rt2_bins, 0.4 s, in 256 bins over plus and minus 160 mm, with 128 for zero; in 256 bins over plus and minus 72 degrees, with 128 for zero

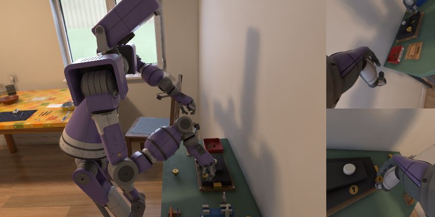R 401 -179 59, 0 1 -100, 64 -77 -1, 19, tips 15 29 124, 24 63 125, 6 63 125, -10 43 56. L 390 249 138, 34 6 -94, -71 67 -22, 10, tips 18 -29 107, 18 -64 108, 6 -44 74, -10 -41 66. Base. Camera 266 -961 686, -2 92 -38, 100 -1 -6

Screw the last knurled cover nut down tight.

0 128 128 128 129 128 114 191 128 121 129 129 133 129 128 134 129 128 128 128 128 128 128 128 128 128 229 128 128 128 128 128 128 128 128 128 128 128 128 128 128 128
